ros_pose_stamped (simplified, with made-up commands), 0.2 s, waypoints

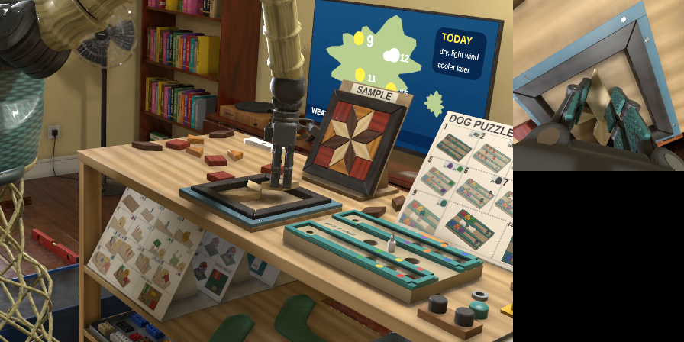R 596 -480 967, 0 0 -100, -79 -61 0, 37. Base. Camera -739 -1576 1486, 72 64 -28, 68 -73 7
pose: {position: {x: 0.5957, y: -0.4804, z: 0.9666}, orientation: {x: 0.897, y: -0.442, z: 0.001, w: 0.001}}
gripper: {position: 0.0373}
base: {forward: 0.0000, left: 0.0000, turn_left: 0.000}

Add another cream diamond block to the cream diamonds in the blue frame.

pose: {position: {x: 0.5957, y: -0.4804, z: 0.9526}, orientation: {x: 0.898, y: -0.441, z: 0.001, w: 0.001}}
gripper: {position: 0.0000}
base: {forward: 0.0005, left: 0.0000, turn_left: 0.000}
